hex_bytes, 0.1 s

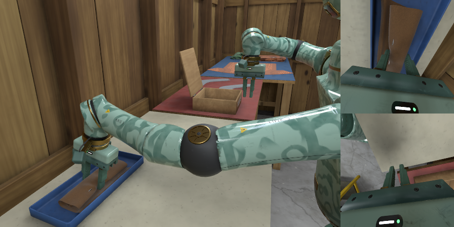R 309 272 978, 0 100 0, -92 0 39, 14. L -220 400 585, -20 97 9, -89 -23 40, 40. Base. Camera 423, -1 34 94, 100 2 0

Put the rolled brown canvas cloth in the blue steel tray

800800800800800800DF9802808819800800800B8F800800800
